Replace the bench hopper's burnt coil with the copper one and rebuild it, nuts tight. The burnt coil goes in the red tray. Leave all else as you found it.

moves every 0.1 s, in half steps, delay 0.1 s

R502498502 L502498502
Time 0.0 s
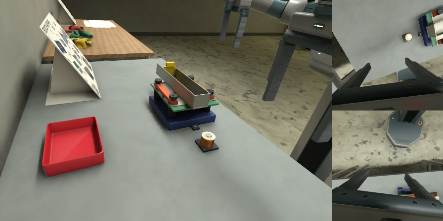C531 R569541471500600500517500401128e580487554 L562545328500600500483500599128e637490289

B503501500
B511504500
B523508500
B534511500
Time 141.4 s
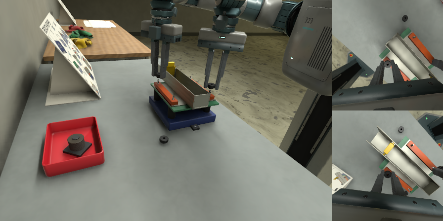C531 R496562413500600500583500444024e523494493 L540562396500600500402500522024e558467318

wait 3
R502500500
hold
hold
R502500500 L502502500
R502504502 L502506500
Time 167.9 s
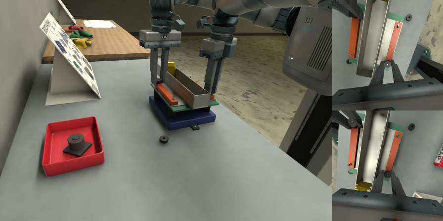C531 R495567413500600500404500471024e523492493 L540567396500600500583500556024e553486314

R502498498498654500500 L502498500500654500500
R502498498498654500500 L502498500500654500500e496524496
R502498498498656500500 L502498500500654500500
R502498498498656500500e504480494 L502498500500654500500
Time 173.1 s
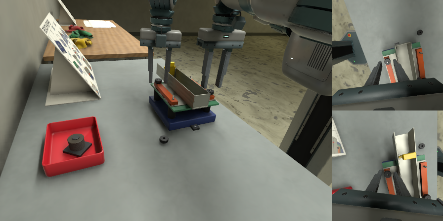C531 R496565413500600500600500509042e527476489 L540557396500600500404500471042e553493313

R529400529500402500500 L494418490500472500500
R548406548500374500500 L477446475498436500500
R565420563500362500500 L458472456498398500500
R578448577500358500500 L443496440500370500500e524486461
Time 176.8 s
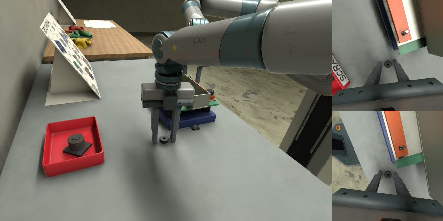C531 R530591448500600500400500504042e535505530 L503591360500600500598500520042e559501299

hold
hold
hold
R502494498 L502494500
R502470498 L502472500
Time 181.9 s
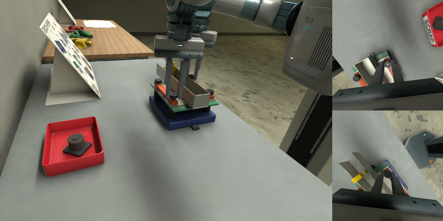C531 R527567426500600500585500447025e527495511 L508567383500600500400500509025e556471318

R502500502500656500500 L502500500500658500500
R502500502500658500500 L502500500500660500500
R502500502500660500500e502486500 L502500500500660500500e491540486
R502500502498660500500 L502500500500660500500
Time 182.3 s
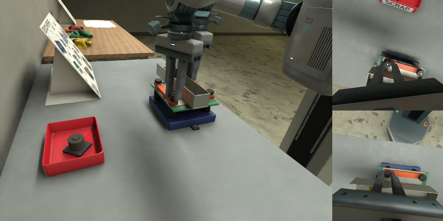C531 R526567426500600500516500401025e527492511 L508567383500600500441500581025e555477315

R504500500500660500500 L502500500500660500500
R504500500500658500500e502484498 L502500500500660500500e494534490
R504500500500656500500 L502500500500658500500
R504500500500656500500 L502500500500656500500
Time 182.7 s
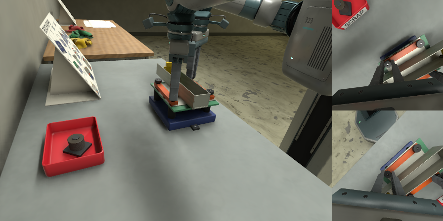C531 R527567427500600500435500424025e528489511 L508567383500600500524500597025e555482314

R504500500500656500500e504482498 L502500500500656500500e494530494
R504500500500656500500 L502500500500656500500
R504500500500658500500 L502500500500658500500e496526496
R504500500500658500500 L502500500500660500500
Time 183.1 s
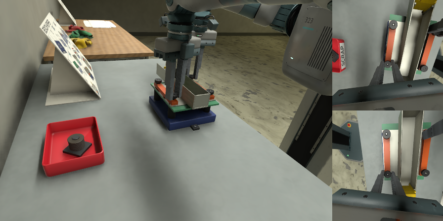C531 R527567427500600500400500498025e529486510 L508567383500600500589500546025e554486312

R504500498500660500500e504478494 L502500500500660500500e496526496
R504500498500660500500 L502500500500660500500
R504500498500658500500 L502500500500658500500e496522498
R504500498500654500500 L502500500500656500500
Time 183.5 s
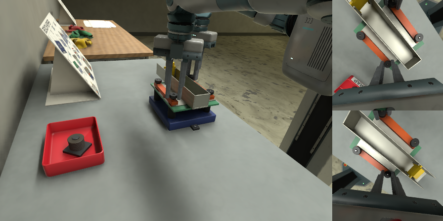C531 R527567427500600500434500575025e529483510 L508567383500600500592500462025e554490312

R502500498500652500500 L502500500500654500500
R502500498500652500500e504478490 L502500500500652500500e496522500
R502500498500652500500 L502500500500652500500
R502500498500652500500 L502500500500652500500e496516502
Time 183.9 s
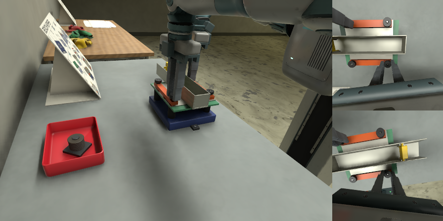C531 R527567426500600500511500599025e530479509 L509567383500600500533500406025e553493311

R502500498500652500500 L502500500500652500500
R502500498500652500500e505472488 L502500500500652500500
R502500500500628500500 L502500500500628500500
R502500500500584500500 L502500500500584500500
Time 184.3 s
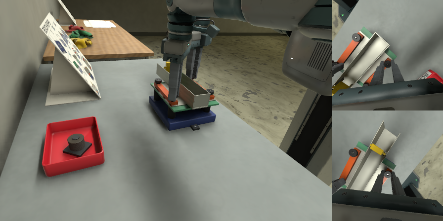C531 R527567426500600500581500559025e531475507 L509567383500600500453500412025e553495311

R502500500500516500510 L502500500500516500510
R502500502500444500508 L502500500500446500509e498496504
R502500502500390500500 L502498500500392500500
R500498502500362500500 L502496500500362500500e498482508
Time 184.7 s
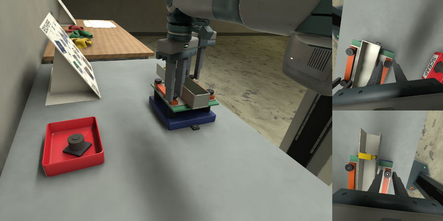C531 R527567426500600500585500553033e531475508 L508567383500600500447500415034e553495311

R502498500500350500500 L502496500500350500500
R502498500500348500500 L502498500500346500500
R502498500500346500500e494526504 L502498500500346500500e498484506
R500498500500346500500 L502500500500346500500
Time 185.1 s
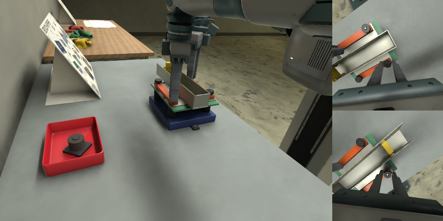C531 R527567426500600500520500598033e530480509 L508567383500600500524500403034e553493311

R502498500500344500500 L502498500500346500500
R502498500500344500500e494524504 L502498500500344500500e500482508
R502498500500346500500 L502498500500344500500
R502498500498346500500 L502498500500344500500
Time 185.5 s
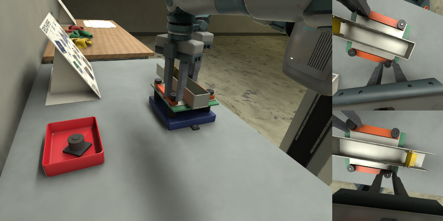C531 R527567427500600501440500580033e529483509 L508567383500600500588500453034e554490311

R502498500498346500500e494524504 L502496500500346500500e502478508
R502498500498346500500 L502498500500346500500
R502500500500344500500 L502498500500346500500
R502500500500344502500e496522500 L502498500500346500500e500478510
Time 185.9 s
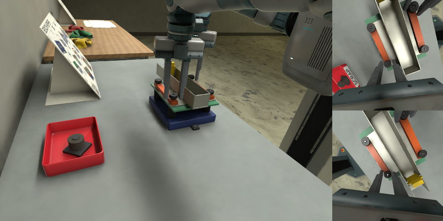C531 R527567427500600500400500509033e528487510 L508567383500600500594500535034e554486312

R502498500500344502500 L502498500500346500500
R502498498500346500500 L502498500500346500500e503472512
R502498498500346500500 L502498500500344500500
R502498500500346500500e496518498 L502498500502344500500e503474512
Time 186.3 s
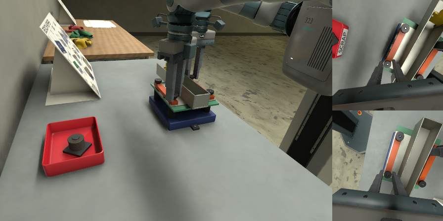C531 R527567426500600500427500431033e528490511 L508567383500600500536501593034e555482314

R502500500500346500500 L502498500502344500500
R502498500500346500500 L502498498502346500500e503472514
R502498500500346502500 L504498500500346500500
R502498500500344502500e498514498 L502498500500346500500
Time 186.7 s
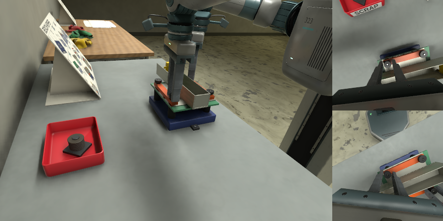C531 R527567426500600500503500400033e528493511 L508567383500600500454500589034e555477316

R502498500500344500500 L504498500500346500500e503470520
R502498500500344500500 L502498500500344500500
R502498500500346500500 L502496500500344500500e505464522
R502500500500360502500 L502498500500358500500
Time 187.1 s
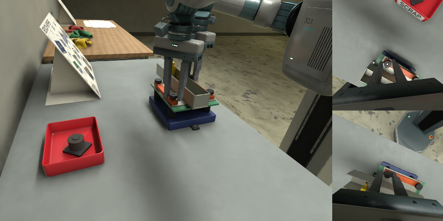C531 R527567426500600500577500436033e527495511 L508567383500600500403500525034e556471319

R502498500500402502500 L502498500500402500500
R504498500500460500481 L502498500500460502480
R502496500500536500500 L502496498500536502500
R502496500500596500500e500488498 L502496498500596500500e495526484
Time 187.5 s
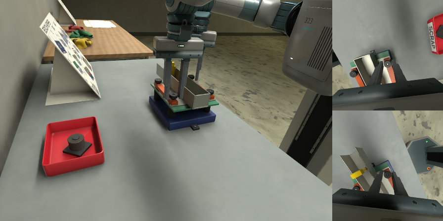C531 R527567427500600500598500480025e527497511 L508567383500600500403500476025e557469320

R502496500500634500500 L502496498500634500500
R502496500500650500500 L502496498500650500500e491538482
R502496500500654500500 L502496498500656500500
R502496500500656500500e502482496 L502496498500656500500e493538484
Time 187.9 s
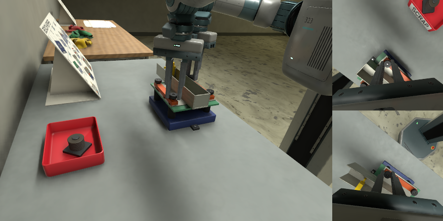C531 R527567427500600500563500422024e527494511 L509567383500600500410500543024e556474317

R502496500500656500500 L500496498500656500500
R502496500500658500500 L500496498500656500500e493536488
R502496500500658498500 L500496498500656500500
R502496500500658498500e502482496 L500496500500658500500e494532492
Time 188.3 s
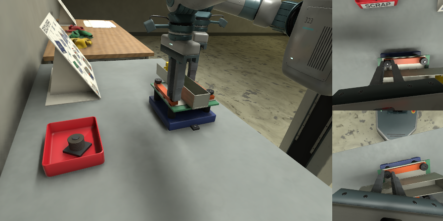C531 R527567426500600500483500401024e528491511 L509567383500600500473500596024e555480314

R502496500500656500500 L500496500500658500500
R502496500500656500500 L500496500500658500500
R502496500500656500500e502482496 L500496500500656500500e496530494
R502496500500658500500 L500496500500656500500
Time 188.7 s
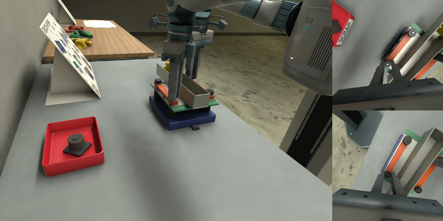C531 R527567426500600500414500448024e528489510 L509567383500600500555500583024e554485313

R502496500500658500500 L500496500500656502500e496524496
R502496500500658500500 L500496502500658502500
R502496500500656500500e504478494 L500496502500658502500e496522498
R502496500500656500500 L502496502500658500500
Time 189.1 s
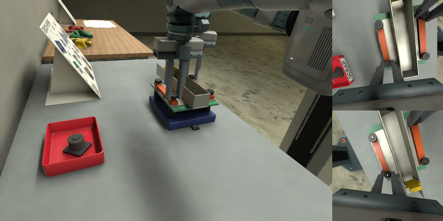C531 R527567426500600500405500531024e529486510 L508567383500600500599500513024e554488312

R502496500500656500500 L502496502500656500500
R504496500500658500500e504476494 L502496502500656500500e496522498
R504496500500658500500 L502496502500656500500
R504496500500658500500 L502496502500658500500e498516498
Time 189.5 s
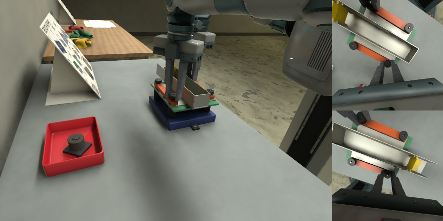C531 R527567426500600500461500592024e529481509 L508567383500600500575500434024e553491311

R504496500500656500500 L504496502500658500500
R504496500500656500500e506474492 L504496502500658500500
R504496500500650500500 L504496500500650500500
R504496500500610500500 L504496500500610500500
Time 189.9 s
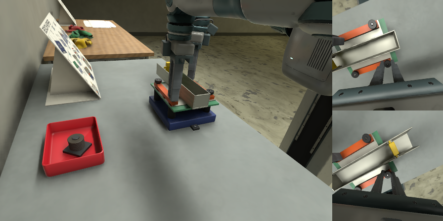C531 R527567427500600500543500590024e530477508 L508567383500600500499500400024e553494311

R504496500500564500500
hold
hold
hold
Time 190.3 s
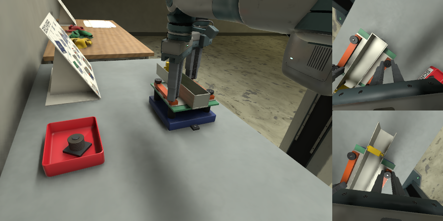C531 R527567427500600500574500568024e531476508 L508567383500600500463500407024e553495311

hold
R504496500500452500510 L504496500500454500510e500494502
R504496500500406500509 L504496500500406500509
R502496500500366500500e494524504 L504496500502366500500e498482506
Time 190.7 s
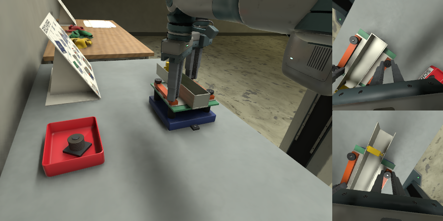C531 R527567426500600500566500575034e531477508 L508567383500600500472500404034e553494311

R500500500500350500500 L502500500502350500500
R498500498500346500500 L500500500502346500500
R500500500500344500500e494528506 L500498498500344500500e498484506
R502498500500344500500 L502498500500342500500
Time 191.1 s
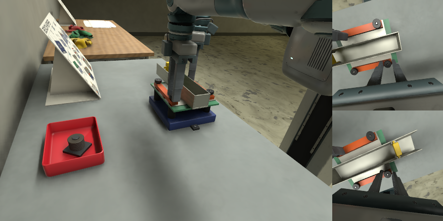C531 R527567426500600501493500600033e530481509 L508567383500600500549500413033e554492311

R504498500500342500500 L502496500500342500500e500480508
R504498500500342500500 L504498500500342500500
R502498500498342500500e494524504 L502498500500344500500e502480508
R500498500500344500500 L502498500500344500500
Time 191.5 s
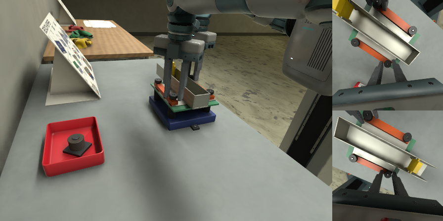C531 R527567426500600501420500560033e529485510 L508567383500600500598500481033e554489312

R502498500500344500500 L502498500500344500500e500478510
R502500500500344500500 L502498500502344500500
R502498500500344500500e496522502 L502498500502344500500e502476508
R502498500500344500500 L502498500502342500500
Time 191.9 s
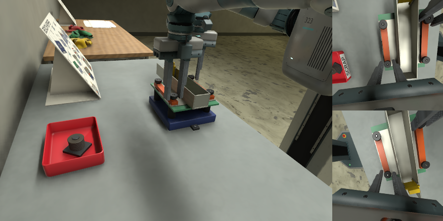C531 R527567426500600500402500479033e528488510 L508567383500600500579500561033e554485312

R502498500500342500500 L504498500500342500500
R502498500500342500500e496518500 L502496500500342500500e503474512
R502498500500342500500 L502498500500344500500
R502498500500344500500 L502498500502344500500e503470514
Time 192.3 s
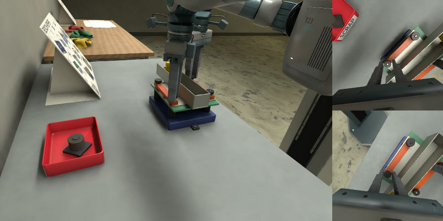C531 R527567427500600500452500412033e528491511 L508567383500600500505500600033e555480314

R502498500500344500500 L502498500502344500500
R502498500500344500500e496520498 L502498500502344500500
R502498500500344500500 L502496500500344500500
R502498500500342500500e498516498 L502498500500342500500e503468522
